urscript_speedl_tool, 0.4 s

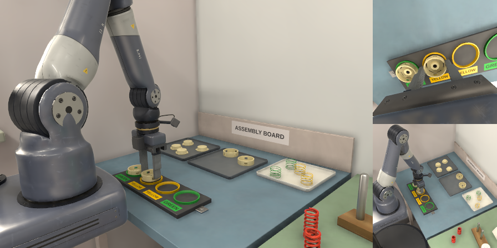R -118 324 799, 0 100 0, 65 0 -76, 54. Base. Camera 365, -1 23 97, 100 4 0

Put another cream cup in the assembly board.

speedl(in_tool([0.001, -0.001, 0.013, 0.00, 0.00, 0.00]), a=5)
rq_move(136)
set_base([0.000, 0.000, 0.000])
